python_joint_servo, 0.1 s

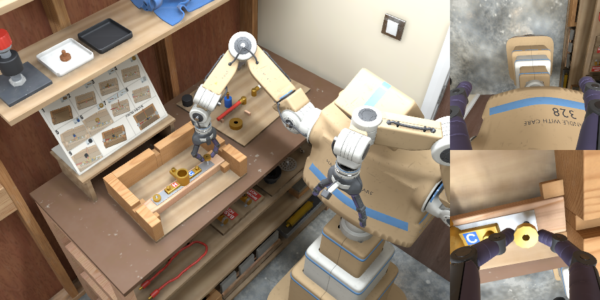R joints 3 130 -32 119 -46 22 -47, 218 -550 96, -1 0 -100, -95 31 1, 24, tips 0 -20 146, 0 21 147. L joints 170 -11 -125 75 -66 87 -100, 280 44 396, 0 0 -100, 0 -100 0, 126, tips 0 75 146, 0 -74 147. Torso joints 486. Base. Camera 995 382 1446, -46 -49 -74, -70 72 -4
right.servo_j([0.056, 2.267, -0.562, 2.072, -0.806, 0.391, -0.821])
right.gripper.move(0.024)
right.move_thumb(0.000, -0.020, 0.146)
right.move_index(0.000, 0.021, 0.147)
left.servo_j([2.968, -0.201, -2.175, 1.316, -1.155, 1.516, -1.746])
left.gripper.move(0.126)
left.move_thumb(0.000, 0.075, 0.146)
left.move_index(0.000, -0.074, 0.147)
torso.move(0.486)
base.move(0.000, 0.000, 0.000)

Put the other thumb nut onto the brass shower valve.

right.servo_j([0.050, 2.260, -0.561, 2.077, -0.805, 0.378, -0.816])
right.gripper.move(0.009)
right.move_thumb(0.000, -0.006, 0.141)
right.move_index(0.000, 0.000, 0.139)
